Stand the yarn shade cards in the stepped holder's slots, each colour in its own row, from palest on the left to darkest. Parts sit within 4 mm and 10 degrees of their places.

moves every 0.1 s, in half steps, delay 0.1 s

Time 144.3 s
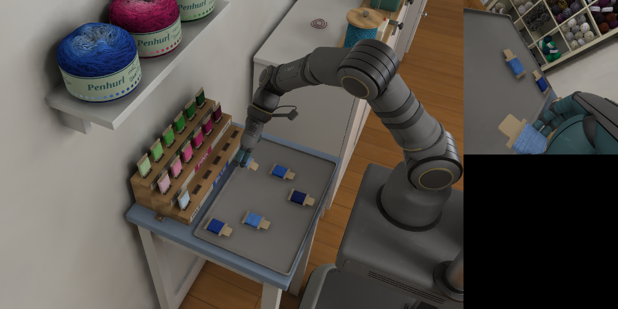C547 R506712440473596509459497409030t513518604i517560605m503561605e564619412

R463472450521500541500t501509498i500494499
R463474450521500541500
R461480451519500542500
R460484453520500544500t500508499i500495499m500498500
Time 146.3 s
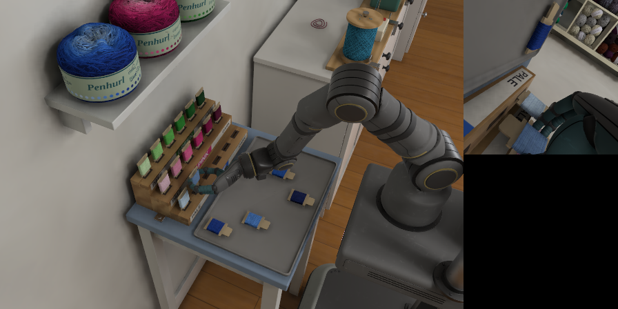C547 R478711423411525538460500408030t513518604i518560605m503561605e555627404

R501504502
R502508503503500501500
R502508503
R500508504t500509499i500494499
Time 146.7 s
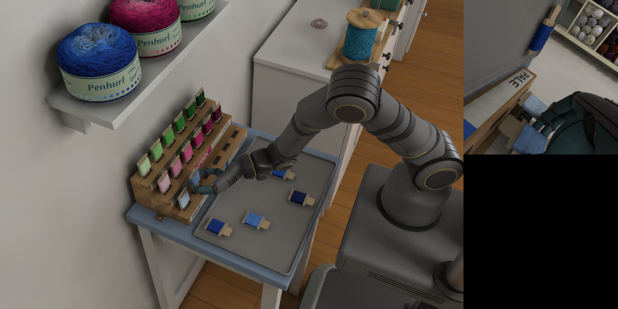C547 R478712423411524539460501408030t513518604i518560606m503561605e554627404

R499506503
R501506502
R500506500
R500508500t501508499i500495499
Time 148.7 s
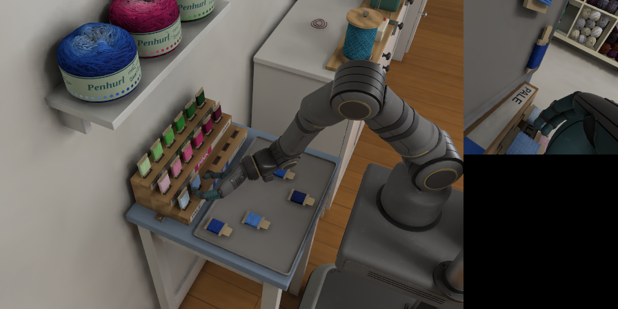C547 R484715421417543535461500408041t512512605i518566605m503566606e559623404

R537484484479496454500
R537486484479496454500
R537488484481496453500
R537490484481496453500
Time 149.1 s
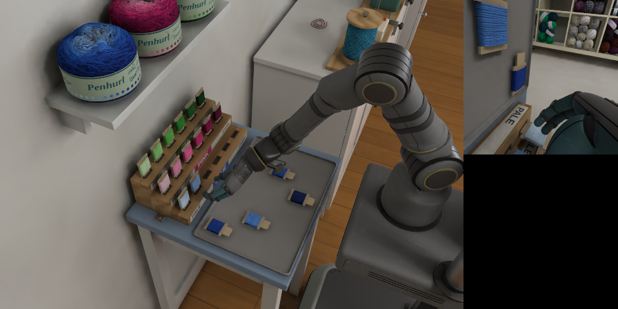C547 R490713417431567526463499407043t512512605i518567605m503567606e567616405

R537492484481498453500
R537494484481498453500
R536496482480500452500
R535500481480500452500
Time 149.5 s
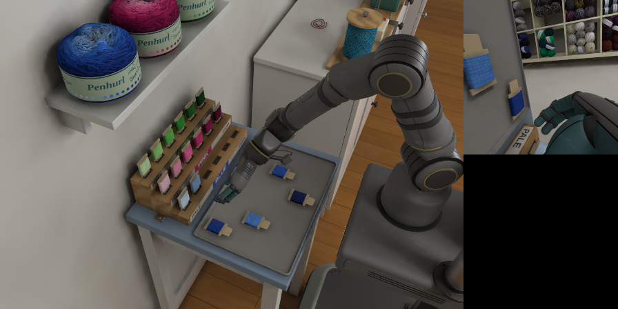C547 R496713414448583518464498407043t512512605i518567605m503567606e571613405

R533502482480502452500
R533504482480502452500
R533506482478504453500
R532508480479504454500
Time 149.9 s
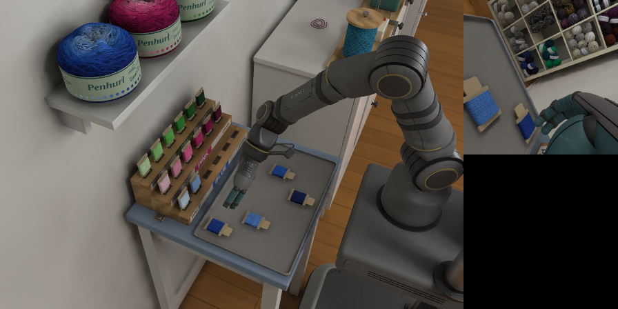C547 R503714410476597507463497407043t512512605i518567605m503567606e570614404

R532510480479504454500e468520488
R531514481479504454500
R529518482478502453500
R526524485479502454500
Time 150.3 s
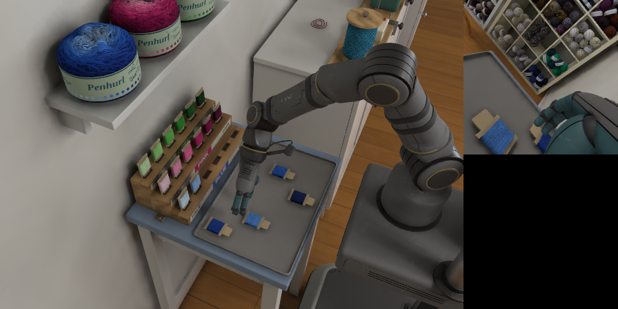C547 R509715407499600497460496408043t512512605i518567605m503567606e567616403

R521528488483502461500
R514528492486500471500
R507520496490500483500
R503512498495500491500
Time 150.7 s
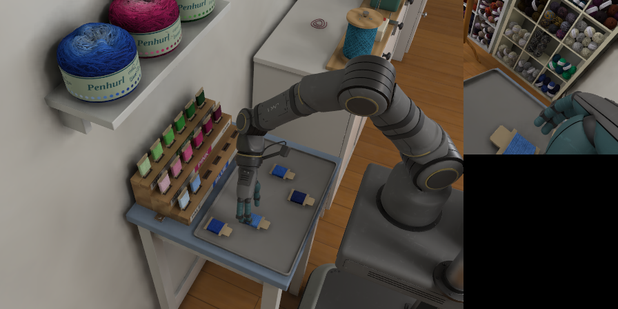C547 R513720404520597487459496409043t512512605i518567605m503567606e559622403

hold
R500500500
hold
hold
R499514503
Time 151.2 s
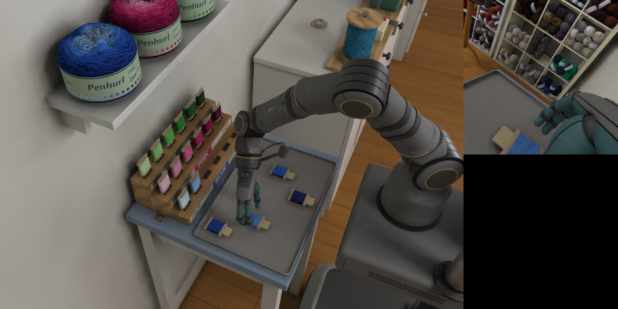C547 R513721404522596486459496409043t512512605i518567605m503567606e557624403

R498528501t501503500i500497500m500497500
R498536501t501506500i500495500m500494500
R498532501
R501522502t500505500i500495500m500494500
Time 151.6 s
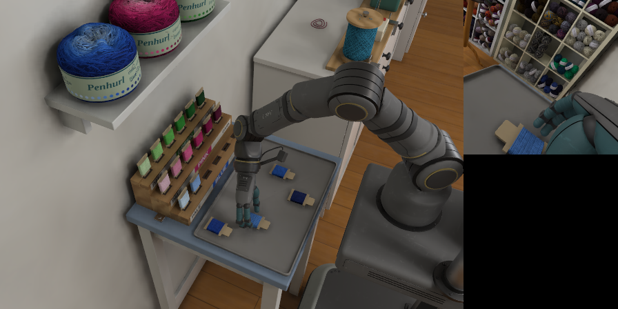C547 R513725404522596486459496409036t513515605i518564605m503563606e555626404

R501512502501502502500i500498500m500499500
Rt500508498i499495499m500498499
R501504502t501514496i499492498m500496498
R501496502505500504500t501516496i499491498m500495499
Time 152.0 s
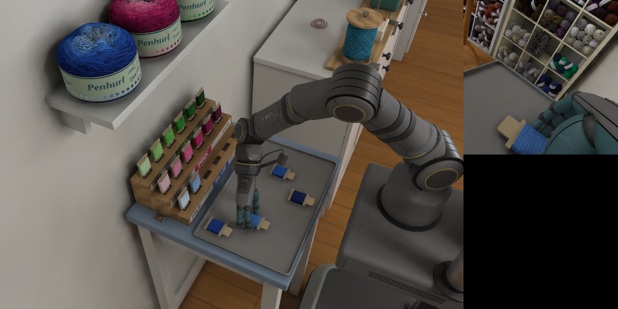C547 R513727404521597486458496409031t513518605i518561605m503562605e555627404

R500484504507500512500i500491498m500494499
R497462511511500524500
R495444519516502532500t500510498i500494499m500496499
R488438527520502539500
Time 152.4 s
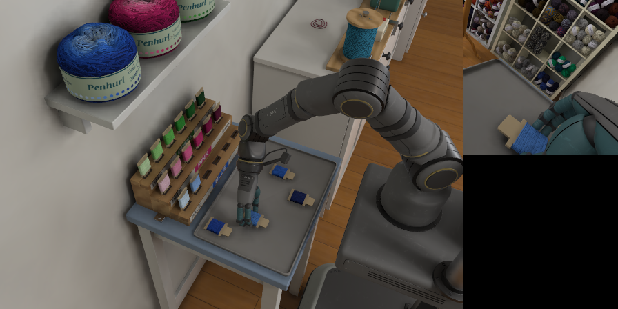C547 R512722405510599491458496409030t513518604i518561605m503561605e560621403

R483442535521504541500m500497499
R478448542521504541500
R475454546521504541500
R474460544522504543500
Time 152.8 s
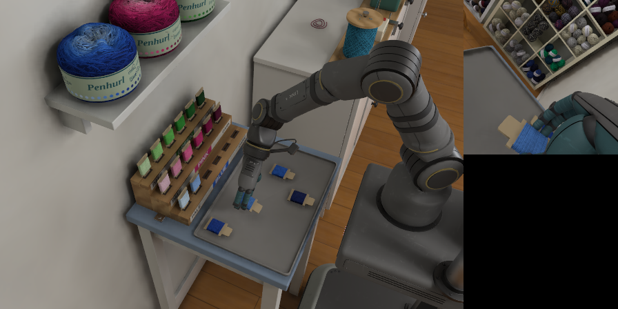C547 R508713412486599503457497410030t513518604i518561605m503561605e570614404

R474466544522502543500
R471472543522502543500
R470476544522502543500
R469482543522502543500
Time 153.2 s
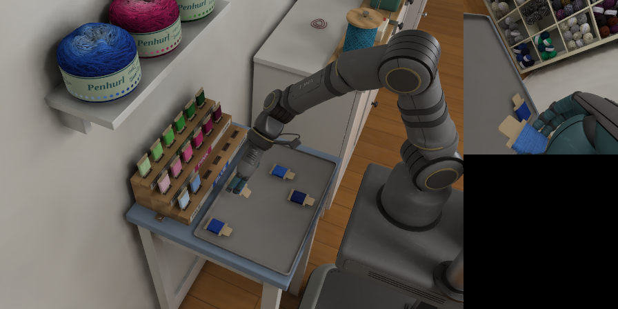C547 R502708420462591515456497410030t513518604i518561605m503561605e576611406

R470486542522500543500
R469490540521500541500
R469494540522498543500
R468500536522498543500
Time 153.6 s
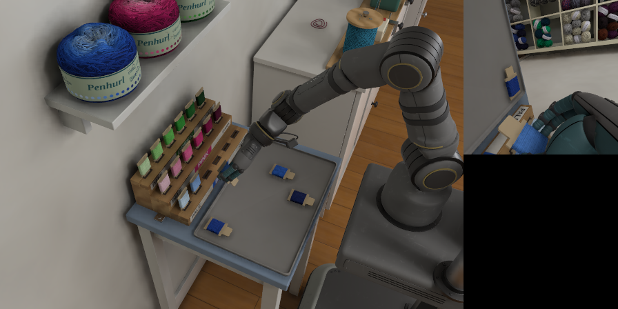C547 R496705426442577525457498410030t513518604i518561605m503561605e576611407

R466506537522498543500
R464510534522496543500
R464516534522496543500
R464524529522498543500
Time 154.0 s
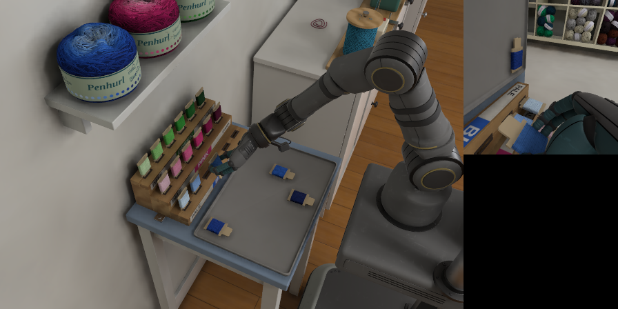C547 R490706432425557532460498409030t513518604i518561605m503561605e569615409

R466528526522500543500
R476528518519500538500t501510498
R484522513516500530500
R492512507510500517500
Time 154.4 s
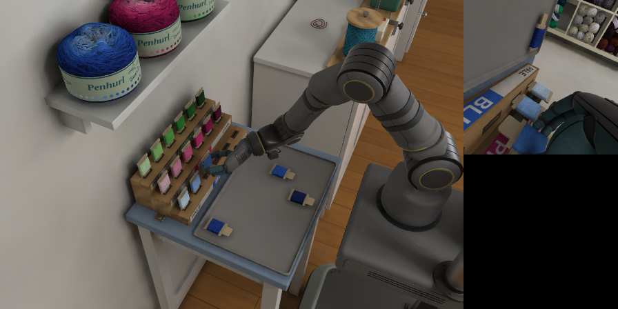C547 R485710436414536537460499408030t513518604i518561605m503561605e559623412

R497506504505500509500
hold
hold
hold
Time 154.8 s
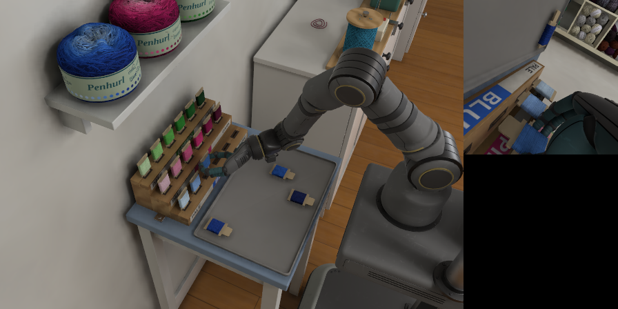C547 R484711436413532538460500408030t513518604i518561605m503561605e557625412

R500502500
R502506499501498502500
R502508499
R502508499
R500506500
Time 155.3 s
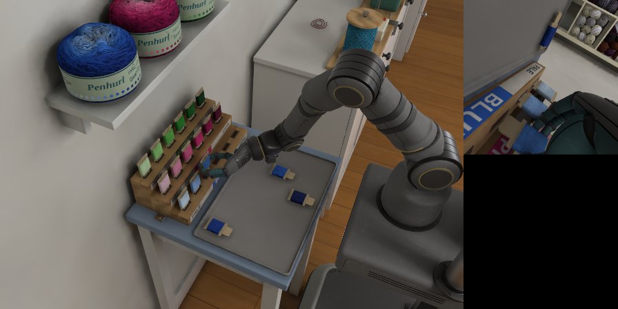C547 R484711436413531537461500408030t513518604i518561605m503561605e557625413

R500506500
R501508502
R501508502
hold
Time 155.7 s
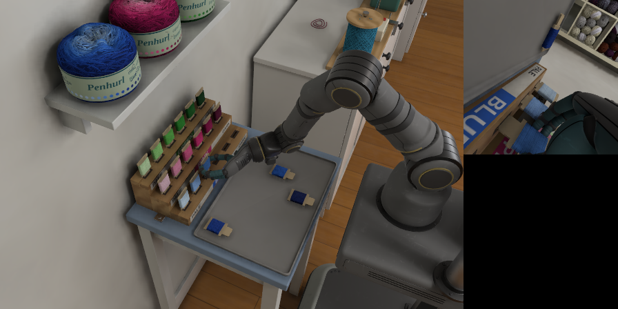C547 R485713436412531537461500408030t513518604i518561605m503561605e556627413

hold
hold
R500508500e491508496
R500514500t501507499i500495499m500498500e486514496
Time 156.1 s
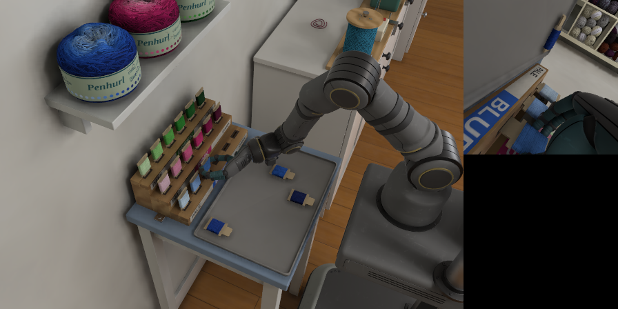C547 R485713436412531537461500408030t513518604i518561605m503561605e556627413

R500516500t500502500i500498500m500499500
Rt500499500i500501500m500501500
Rt500499500i500502500m500501500
Rt500499500i500502500m500502500
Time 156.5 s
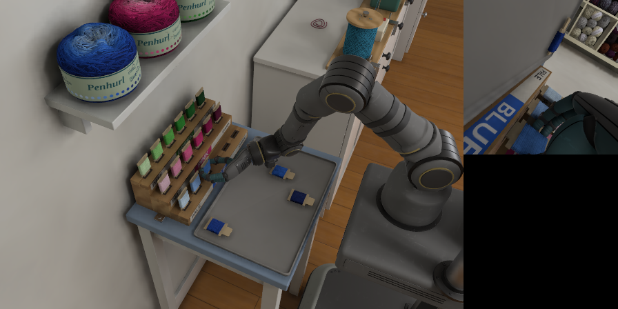C547 R484716436412531537461500408033t513517604i518562605m503562605e554629413

R508498498497500495500t500498500i500503500m500503500
R518494495492500486500t500497500
R532486491486500476500
R544480489482500464500t500497500i500502500m500501500
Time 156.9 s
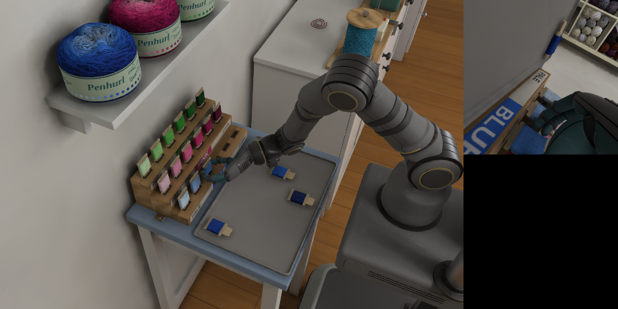C547 R487715435415538536461499408038t513514604i518565605m503565605e556626412

R553478489479498459500t500497500i500502500m500502500
R558480493479498454500
R559484499479496454500
R559488504479496454500
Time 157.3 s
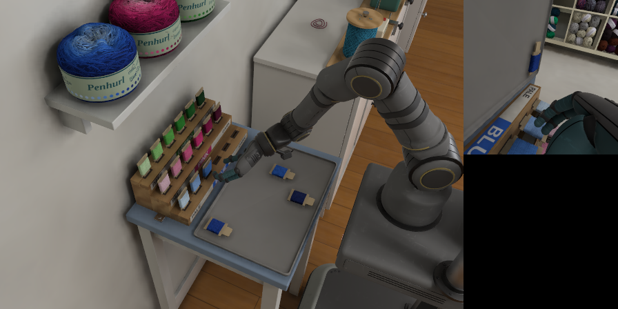C547 R495713433425558530461498408042t512512604i518567605m503567605e564619411

R559492508479496454500
R558494514478498453500
R557496516480500452500
R556498519480500452500
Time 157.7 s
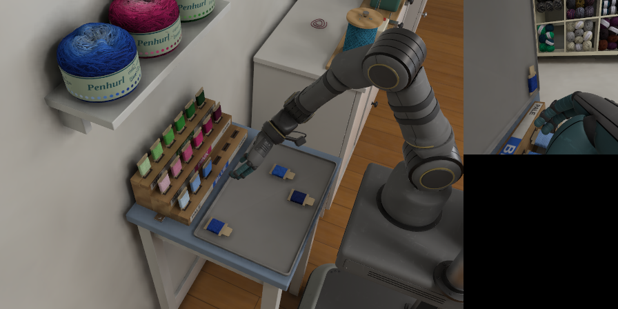C547 R507712434445581519463497407043t512512604i518567605m503567605e572613411

R556502519480502452500
R556506522478502453500
R555508525478504453500
R553510526478504453500
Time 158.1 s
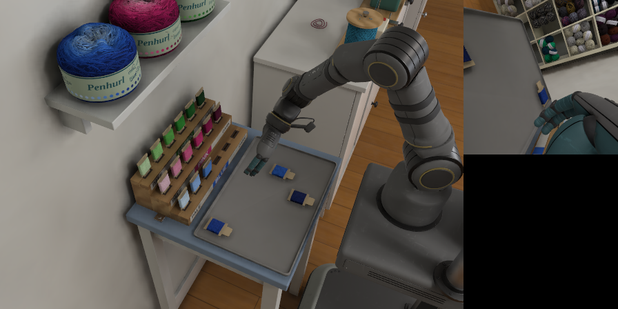C547 R517713437469595509461496408043t512512604i518567605m503567605e571614412

R551512526478506453500
R551516526478506453500
R550522527479506454500
R544526526479504454500
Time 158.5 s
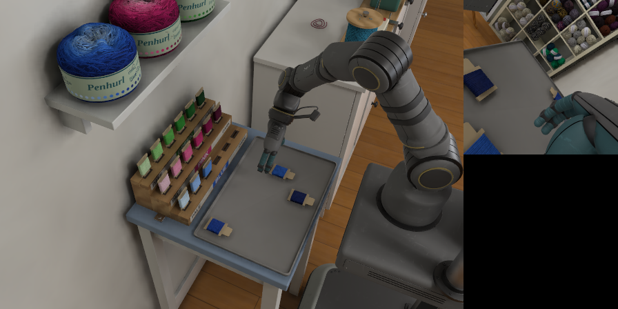C547 R526716441496600498457496410043t512511604i518567605m503567605e565619415

R533530523481502462500e451550523
R522530515486502471500
R512522509490500483500
hold
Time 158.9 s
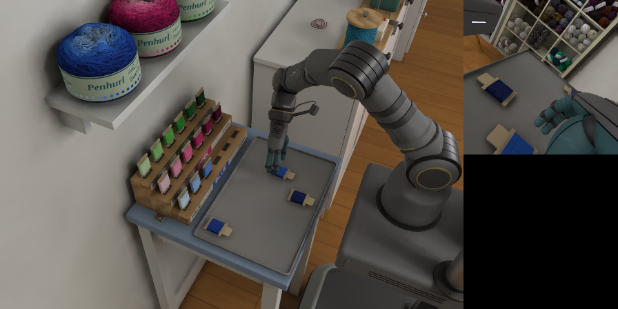C547 R532721444514598489455496411043t512511604i518567605m503567605e558626419

hold
hold
hold
R500512500501502502500
R500526500t500504500i500497500m500497500
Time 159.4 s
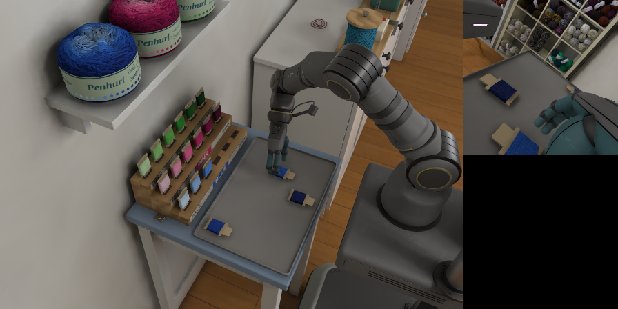C547 R532721444515598488455496411043t512511604i518567605m503567605e557627419

R500534500t500506500i500495500m500495500
R500532500i500495500
R500522500t500505500i500495500m500495500
R500512500t500501500i500499500m500499500
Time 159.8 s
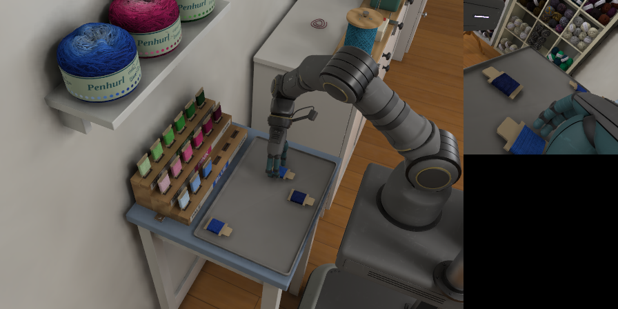C547 R532726444515598488454496411034t512516605i518563605m503563605e555629420

Rt500507499i500496500m500498500
R500504500t501513497i500492498m500497499
R500496500503500505500t501516497i500490498m500495499
R500484500507500512500t501515497
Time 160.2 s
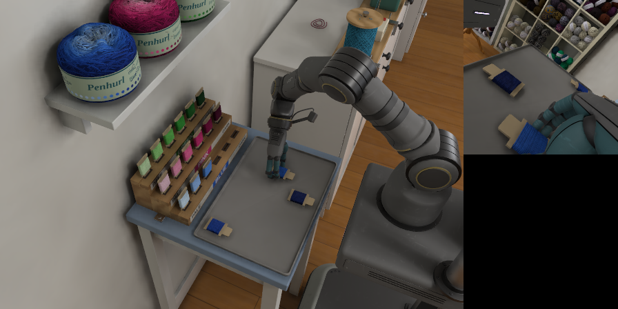C547 R532727444514598488454496411030t513518604i518560605m503561605e555629420

R493464499514500524500t501516497i499490498m500494499
R483446498517500534500
R471440498520500539500t501514497
R462442498521500541500t501513497i500491498m501495499
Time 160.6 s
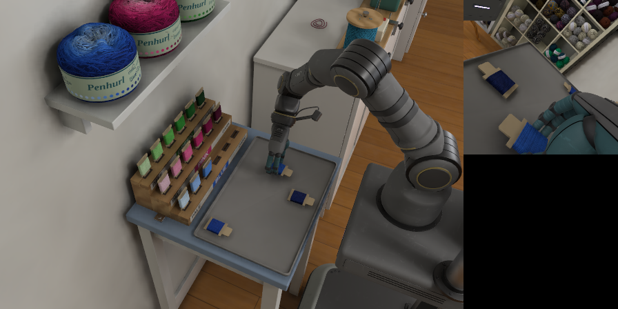C547 R529720443497600497455496411029t513519605i517560605m503561605e562621417

R458448498521500541500t501511498i500492499m501496499
R454454500521500541500t500510498i500493499
R452460499521500541500
R451466502522500543500t500509498i500494499m500497499
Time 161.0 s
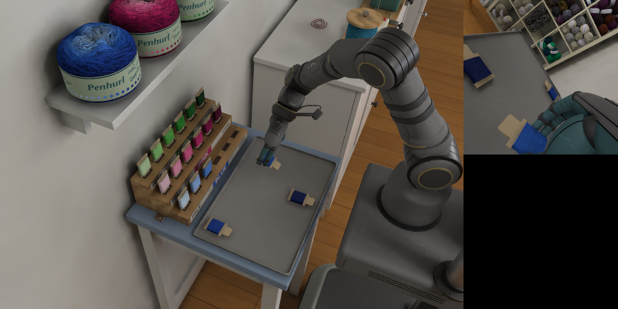C547 R522712444476597508456496410030t513518605i518561606m504561605e569616414

R450472500522500543500t500508498
R450476500522500543500i500495499
R448480501522500543500
R451486502522498543500t501510498i500494498
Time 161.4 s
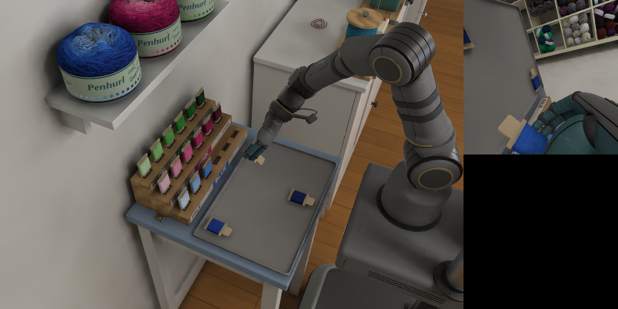C547 R511707444451585520457497410030t512518604i518560606m504561605e575612413

R450490505522498543500t501511498i499493498m500496499
R453496506521498541500t501513498
R452500508521500541500t502514497i499492498m500495498
R454506507522500543500t502515497i500491499
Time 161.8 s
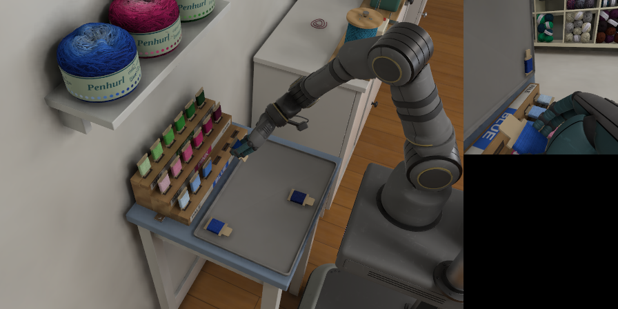C547 R504705445434570528458497409030t512518604i517560605m504561605e574613414

R456512511522500543500t501514497m500495499
R456518511522498543500i500491498
R458524514522498543500t501513497i500492498m500496499e439550518
R462528514522500543500t501511498
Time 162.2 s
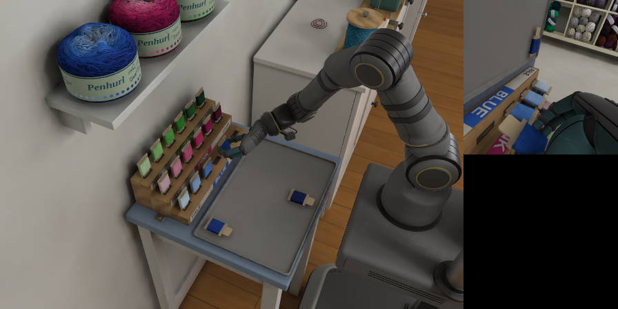C547 R495707446420548535459498409030t513518604i518560605m503561605e567617416

R472526511519500538500i500493499
R483522510516500528500t501510498
R492512507510500517500i499494499m500497499
R497506504
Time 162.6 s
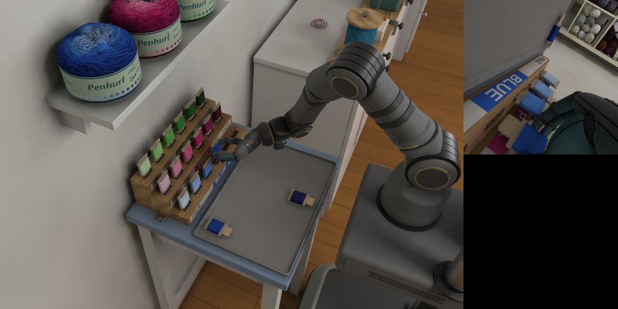C547 R490710448412527538460500408030t513518605i518560606m503561605e558626419

Rt500510498
Rt500509498
hold
hold
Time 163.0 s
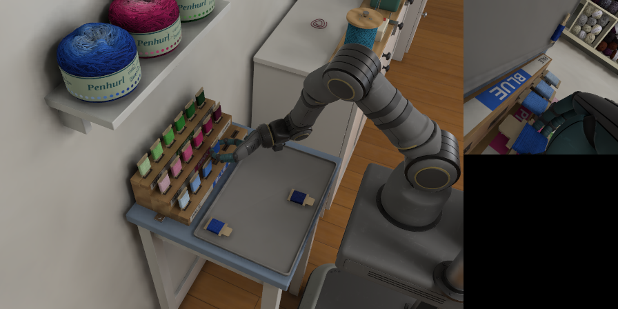C547 R490711449411525539460500408030t513518604i517560606m503561605e557628420

R500504500
R500508500499500498500t501511498i500493498
R501508502
R501506502
R501506502t501513497i500492498m500496499
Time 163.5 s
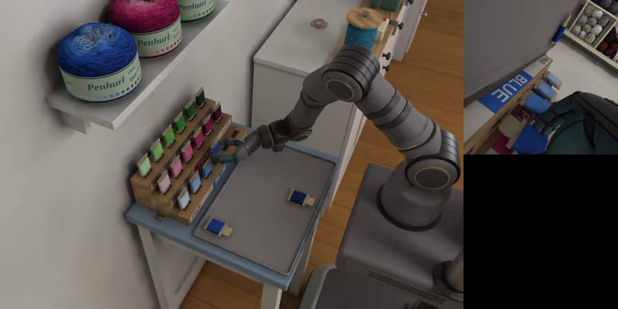C547 R490712449411525539460500408030t513518604i518560605m503561605e556628420

R500506500t501514497
R500508500
R500508500
hold
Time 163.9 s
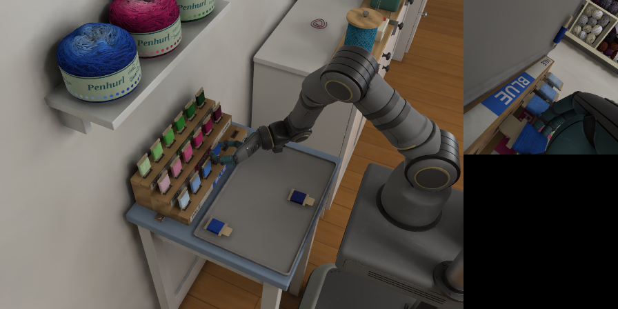C547 R490713448412526539460500408030t513518604i518560605m503561605e556629421

hold
hold
hold
R501508502
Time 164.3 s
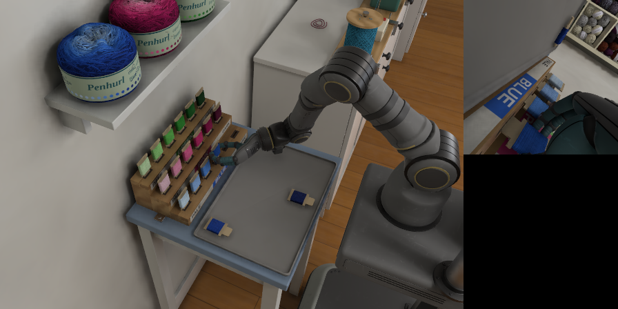C547 R490714448412526539460500408030t513518604i518560605m503561605e555629421

R503514501t500510498i500494499m500497499
R501514502t500504500i500498500m500499500
R501510502t500499500i500501500m500501500
Rt500499500i500501500m500501500
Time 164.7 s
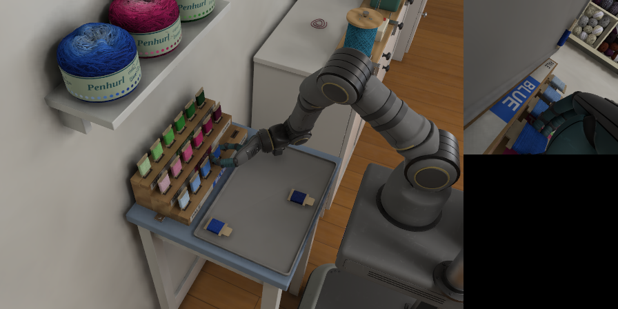C547 R490716449411526539460500408032t513517605i518561605m503561605e554631421

R502502499499500498500t500498500i500502500m500502500
R507498496497500495500t500498500i500502500m500503500
R517492493493500488500t500497500i500503500m500503500
R528486484489500476500
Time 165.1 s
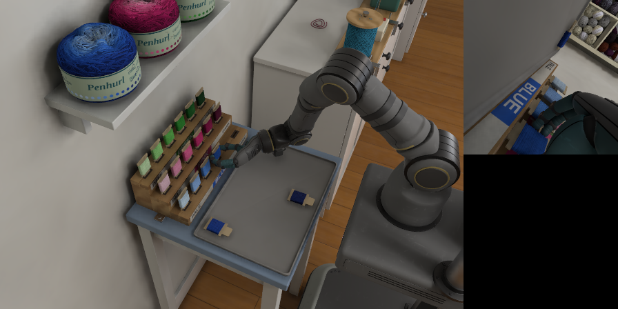C547 R492716448412529538460500408037t512515605i518563605m503564605e555630421

R538482477483498466500i500502500
R538482465479498459500t500498500i500502500m500502500
R534484458478498457500i500502500
R525486450480498456500
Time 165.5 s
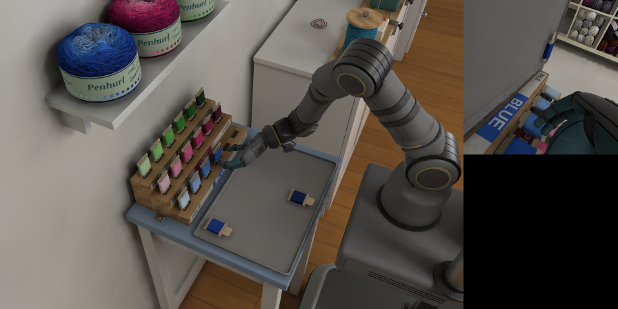C547 R498714443420550533461498408041t512512605i518566605m503566605e563621416

R516488446480498456500
R506490444479498454500
R498492442479498454500
R491496443480498456500
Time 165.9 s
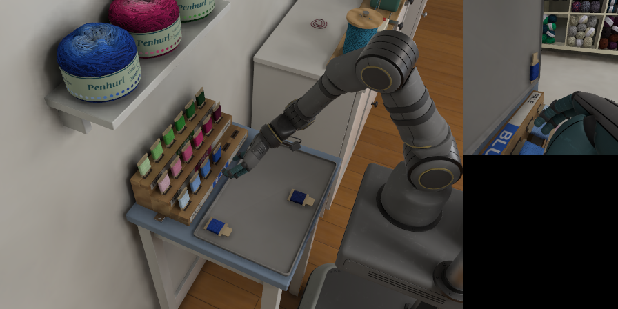C547 R500713433436572525461498408042t512512605i518567605m503567605e569615411

R489498442480500456500
R485500444480500456500
R482500443479502454500
R481504444479502454500
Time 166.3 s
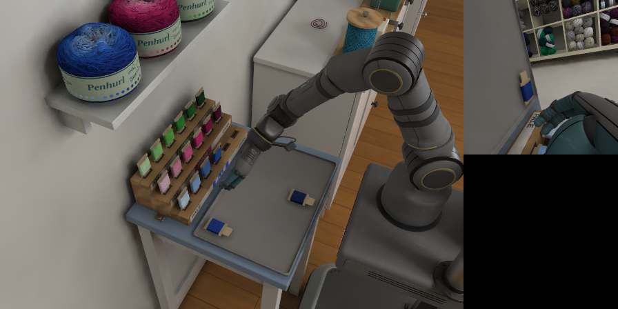C547 R498713423456588516461497408042t512512605i518567605m503567605e569614408

R478504444478504455500
R476506445478506457500
R476508445478506457500
R475510447478506457500e451540477
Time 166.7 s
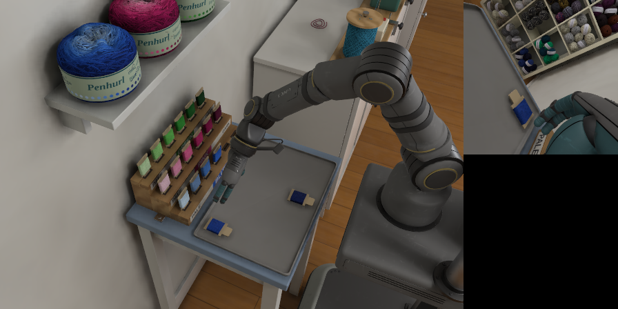C547 R495715413480598505458496409042t512512605i518567605m503567605e564618405

R475514447478504455500
R474518448479504454500
R474522453478504457500
R479526462482502464500
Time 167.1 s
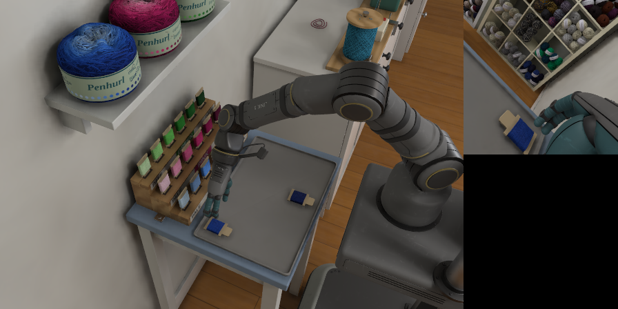C547 R492717404506600493455497411042t512512605i518567605m503567605e554627402

R485526474484502472500
R492518486
hold
hold
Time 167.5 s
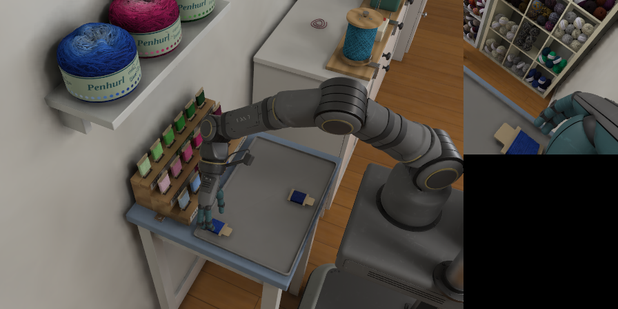C547 R490721400518597487454497411042t512512605i518567605m503567605e550633402

hold
R499514498500500500500
R496528497t500503500i500497500m500497500
R496536497t500506500i500495500m500495500
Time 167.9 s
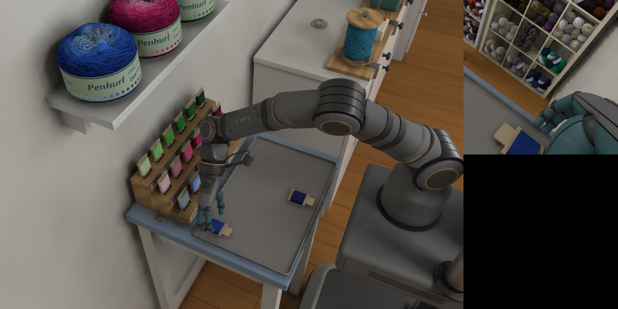C547 R490723399518597486454496411041t512512605i518566605m503566605e549635402

R497532499
R500522500t500505500i500495500m500495500
Rt500502500i500498500m500499500
Rt501508498i500495499m500498499
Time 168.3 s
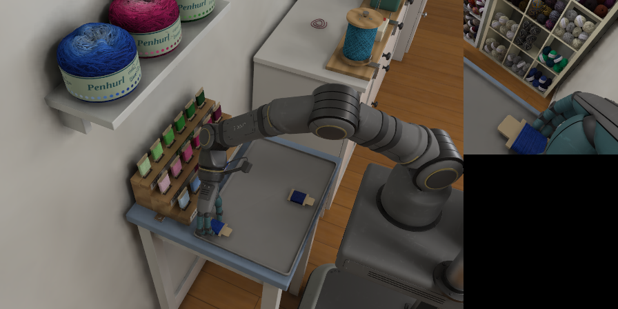C547 R489727399518597487454496411032t513517605i518561605m503562605e547637402

Rt501514497i499492498m500496499
R504496503503500505500t501517496i499491498m500495499
R505486504507500512500i499490498m500495499
R511466517511500524500m500494499
R516450530516500532500t501510498i500493499m500496500
